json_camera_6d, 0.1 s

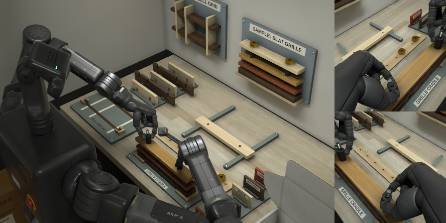R 43 159 1560, -32 62 72, 45 -57 69, 6, tips 16 31 124, 16 59 126, 7 45 62, -10 43 56, -22 42 51. L -64 83 1672, 14 96 22, -97 18 -15, 6, tips 15 -31 124, 16 -59 125, 7 -45 63, -10 -42 56, -22 -42 51. Base. Camera 2040, -6 -79 -61
{"right": {"position": [0.043, 0.159, 1.560], "rotation": [-0.834, -0.544, 0.093, 0.449, -0.571, 0.687], "gripper": 0.006, "thumb": [0.016, 0.031, 0.124], "index": [0.016, 0.059, 0.126], "middle": [0.007, 0.045, 0.062], "ring": [-0.010, 0.043, 0.056], "little": [-0.022, 0.042, 0.051]}, "left": {"position": [-0.064, 0.083, 1.672], "rotation": [0.186, 0.195, -0.963, -0.972, 0.180, -0.151], "gripper": 0.006, "thumb": [0.015, -0.031, 0.124], "index": [0.016, -0.059, 0.125], "middle": [0.007, -0.045, 0.063], "ring": [-0.010, -0.042, 0.056], "little": [-0.022, -0.042, 0.051]}, "base": [0.000, 0.000, 0.000]}

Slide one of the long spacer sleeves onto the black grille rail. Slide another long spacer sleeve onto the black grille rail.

{"right": {"position": [0.043, 0.160, 1.561], "rotation": [-0.834, -0.543, 0.093, 0.449, -0.571, 0.687], "gripper": 0.000, "thumb": [0.018, 0.045, 0.120], "index": [0.018, 0.044, 0.121], "middle": [0.007, 0.045, 0.063], "ring": [-0.011, 0.043, 0.055], "little": [-0.022, 0.042, 0.051]}, "left": {"position": [-0.064, 0.084, 1.672], "rotation": [0.186, 0.196, -0.963, -0.972, 0.181, -0.151], "gripper": 0.000, "thumb": [0.016, -0.045, 0.119], "index": [0.018, -0.046, 0.120], "middle": [0.007, -0.045, 0.063], "ring": [-0.011, -0.042, 0.057], "little": [-0.021, -0.041, 0.052]}, "base": [0.000, 0.000, 0.000]}
